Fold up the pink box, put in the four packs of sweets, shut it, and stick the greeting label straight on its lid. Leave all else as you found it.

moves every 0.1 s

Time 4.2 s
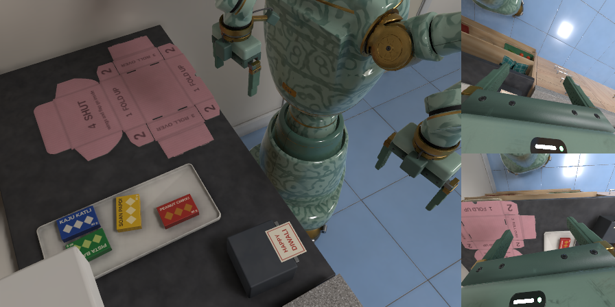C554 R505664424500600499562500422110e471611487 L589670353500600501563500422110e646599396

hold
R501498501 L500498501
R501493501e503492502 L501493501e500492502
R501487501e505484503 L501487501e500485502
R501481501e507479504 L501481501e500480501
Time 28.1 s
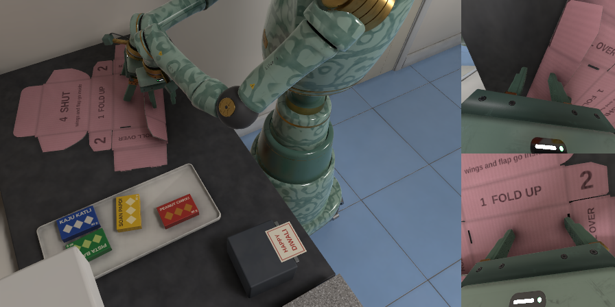C554 R423717473457590492481500598102e498662527 L456713450499600501404500472044e507659397

hold
hold
L501508497
L512495499
L525482500
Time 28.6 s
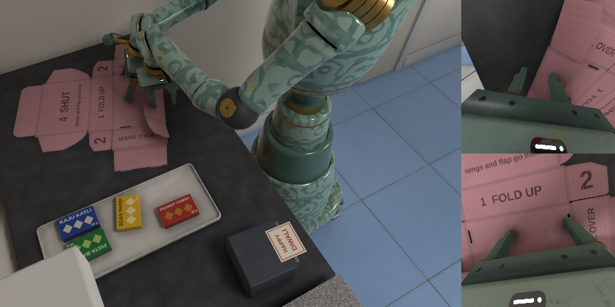C554 R423717473457590492480500598102e499662527 L456713449498600500404498472044e507659396

L534481501
L537486501
L535494499
L531500497
L519501497
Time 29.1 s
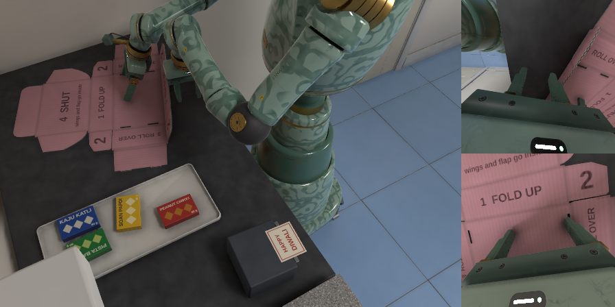C554 R423717473457590492480500598102e498662527 L476706449499600500404499472044e513661387

hold
hold
hold
hold
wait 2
L493505476500505500500
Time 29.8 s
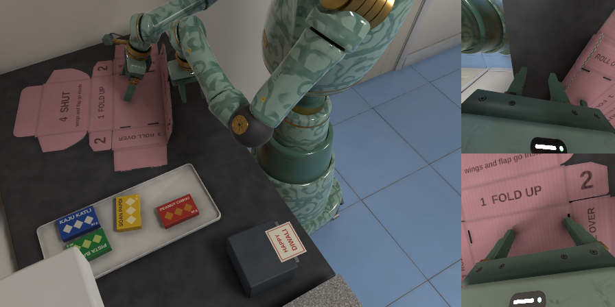C554 R423717473457590492480500598102e499662527 L478706449499600500404500472044e514661386

L486509452500510500500e515497470
L478509449500509500500
L471507459500506500500
L464505476499503500500
L462504492
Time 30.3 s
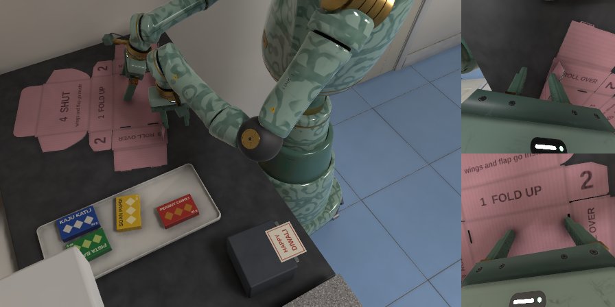C554 R423717473457590492480500598102e498662527 L465710427500600500401501485044e516658376

L470502515
R502512502 L481501534
L488501544
L493501542501500500466
L496500527
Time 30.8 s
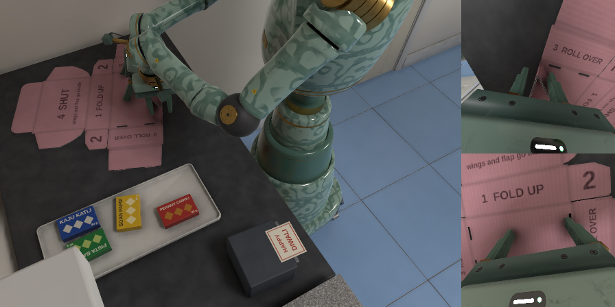C554 R422717474457590492481500598102e498662527 L455711442501600500401501485024e506657392

L499500510
hold
L500500501500500500497
hold
hold
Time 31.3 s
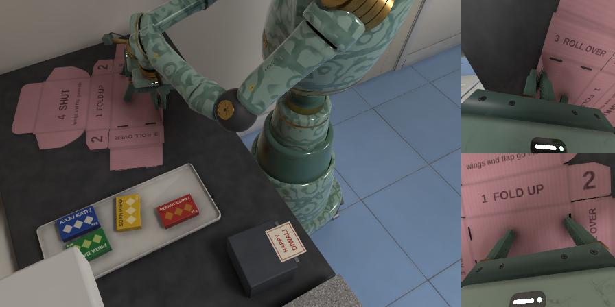C554 R422717474457590492480500598102e498662527 L454711445500600499401499484009e506657393

hold
L500499501501501499535
L499496500
L496489497500500500500
L495473493500500503500e498494491
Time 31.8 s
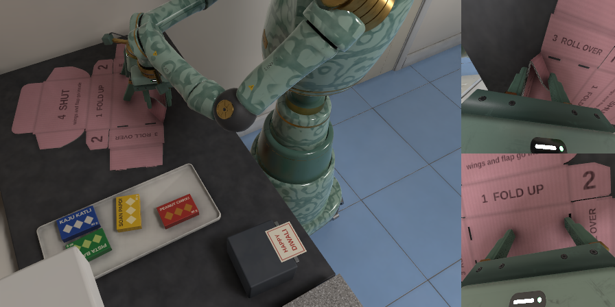C554 R422717474457590492480500598102e498662527 L454707444499600500401499485044e505656393

L494459488499502506500e497490484
L487467481497515508500
L478484474495529509500
L472496470494535508500
L470502468492537508460
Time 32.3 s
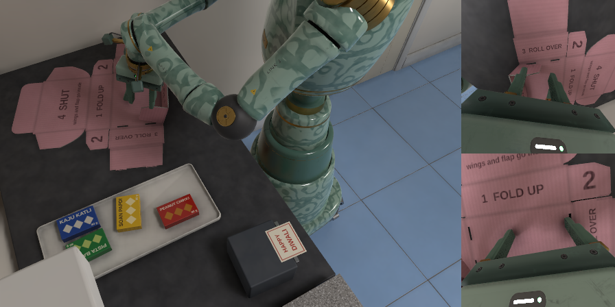C554 R422717474457590492480500598102e498662527 L445695433485599498403486522044e505652384

L469504468491538508460
L469506469490538508460
L468510470488537508500
L469515471487536508465
L470518472486536508500
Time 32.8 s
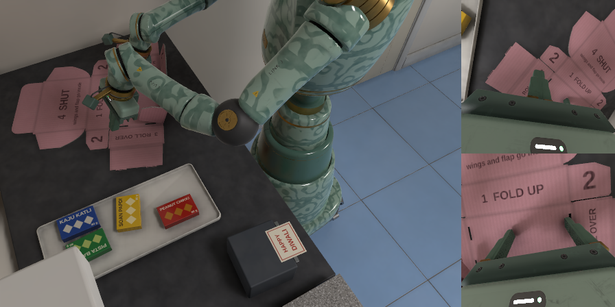C554 R422717474457590492480500598102e498662527 L427701415468594495450488586000e505648377

L470520474486535508500
L472527479488527506500
L476533485491517504500
L486530493496508503500
L495523499499503501500
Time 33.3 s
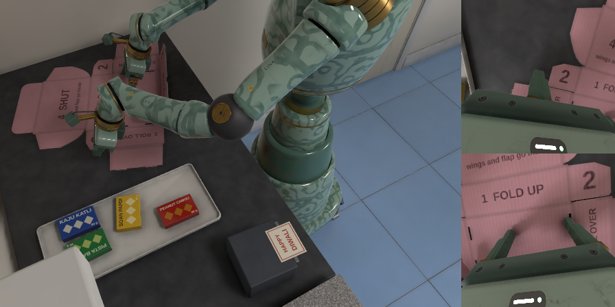C554 R422717474457590492480500598102e498662527 L416715406459591494485500599000e503648380

L499518501
L500513501
L500508500
hold
hold
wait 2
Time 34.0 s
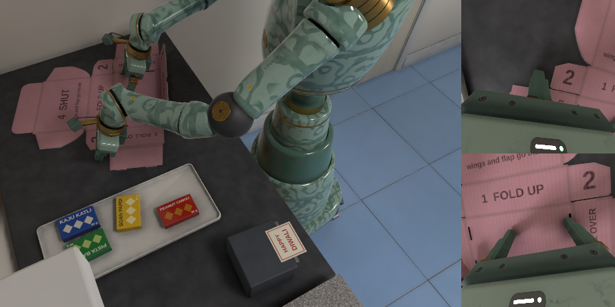C554 R422717474457590492480500598102e498662527 L416719406458591494485500599000e503649383

L494494502500501500500
L489488504500503500500
L490498504
L496514502
L499514500
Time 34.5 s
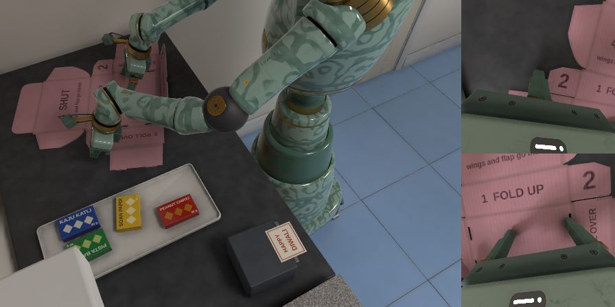C554 R422717474457590492480500598102e498662527 L413718408458591495488500599000e500648386

hold
R499500500500500500500 L498502500500500500510
L499501500500500500505
R499501500
hold
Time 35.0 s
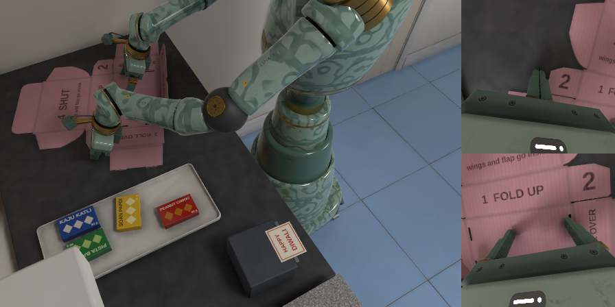C554 R422717474457590492480500598102e498662528 L413719408458591495488500599000e501648385

hold
R500504500 L500502500
R500507500 L500502501
R500510500 L499502506
R501512500 L499502512
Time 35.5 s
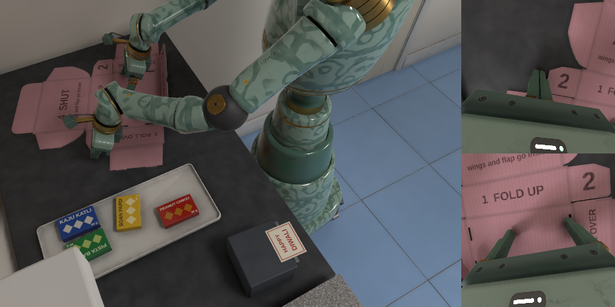C554 R422717474456589492480500598102e498662527 L413719409458590494488501599000e500648386

R501513500 L498503515
L498503513
L498502509
L498500506
L498497506
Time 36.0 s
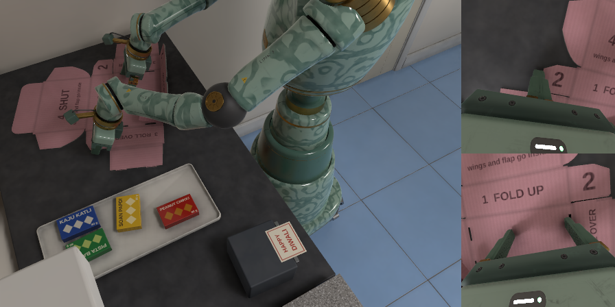C554 R422717474456589492480500598102e499662528 L413719411458590493487502599000e499648388

L498492506
L498487508
L498484510
L497483513
L497484515
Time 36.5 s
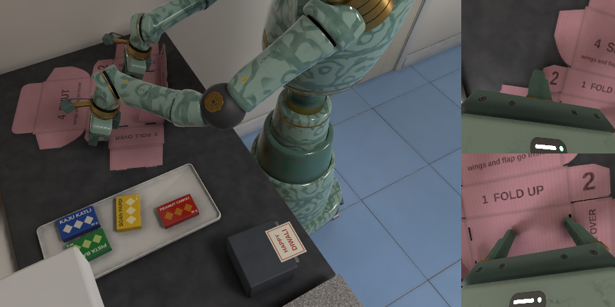C554 R422717474456589492480500598102e498662528 L412711414458591493487502599000e499647387

L497485517502501500500
L497488519
L497491520
L497495522
L496500528
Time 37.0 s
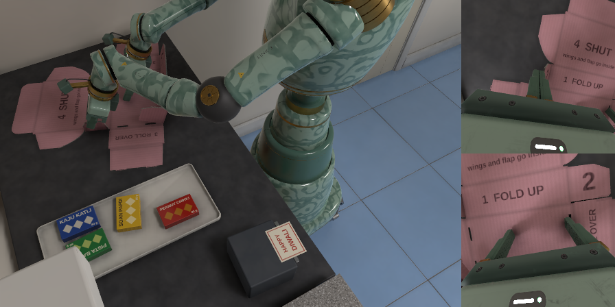C554 R422717474456589492480500598102e498662528 L411704423458591494488501599000e497645389

L494504532
L494505531
L495510528
L496514524
L496518521
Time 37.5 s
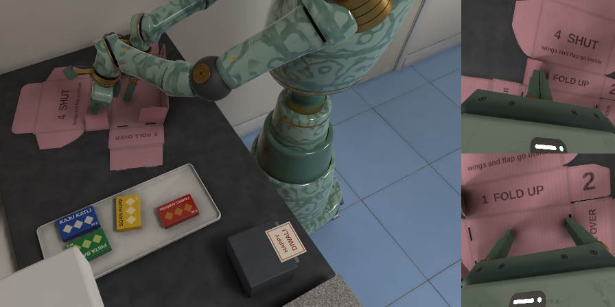C554 R422717474456589492480500598102e499662527 L409709439458591495488500599000e493645404

L496523517
L497524511
L498515505
L499505501
hold
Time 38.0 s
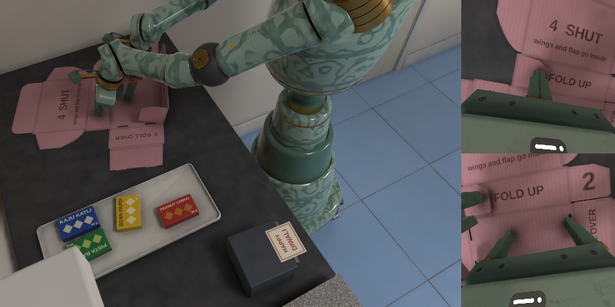C554 R422717474456589492480500598102e498662527 L409716443457590495488500599000e493644414

L499500499
L501489491500504498500
R501510500 L504475482500508497540
R500497500 L512469477500510496540
R500484500 L518472478499510496540
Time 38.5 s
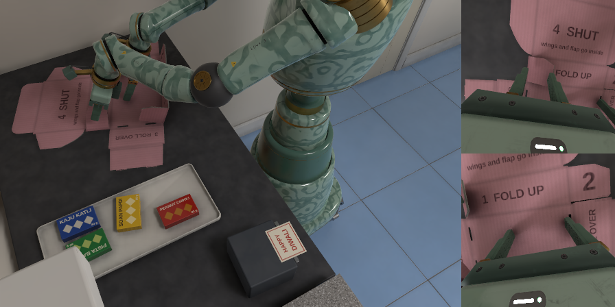C554 R422715474457590492480499598102e498662528 L412706436461592499500501600053e494645400

R500482500e492493508 L514482487499506497540
R501492501e486488512 L507493496500502499540
Re484485513 L501499499500501499522
R499500501e484484512 L500501499
Re484483511 L500500499500500500500
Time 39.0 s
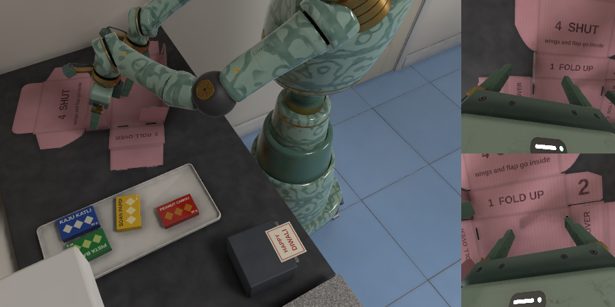C554 R422712474457590492480500598102e492656533 L415703434463593500504501600102e495645393

R503492506498506498460e488486513 L508498503500501500500
R508477515492520494460e496493519 L521495511500505498500
R513467522488530492460 L530494518500508497500
R515465524488533491482 L532496522500509497500
R520470522489533491500 L529502523500509497500
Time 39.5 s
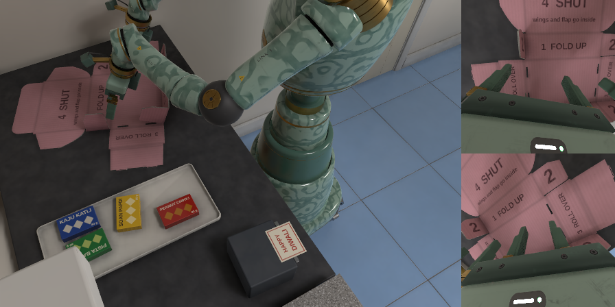C554 R428698483464593493526517595044e490653544 L427701442467594504516501599102e499648390

R528480518490534491500 L522509524500509498500
R536489516491535491500 L517518524500507498500
R542495513491535491500 L513529522500505498500
R545499512492535492500 L508533516501503499500
R546501511493535492500 L504528507
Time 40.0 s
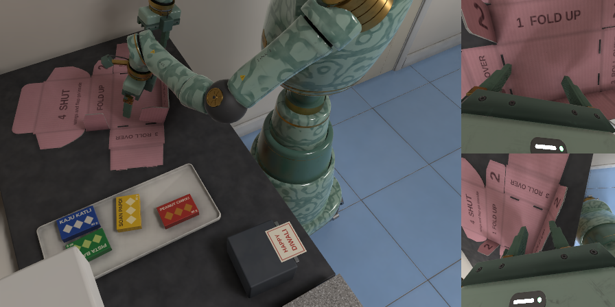C554 R447693490474596495576524560044e498658552 L434713452470595508526500597102e501653395

R541508510494535492500 L501519501500501500500
R533520507495535492500 L500513499
R522523504496528494500 L500510500
R510513502498514497500 L501511500
L501513500
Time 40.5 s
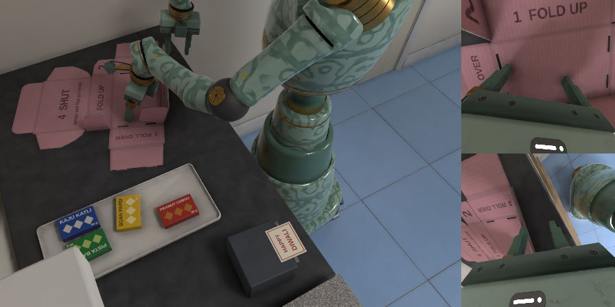C554 R463701493482598497598518511044e507663556 L434718452469595507526501596102e502654398

hold
hold
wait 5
R497501499
hold
hold
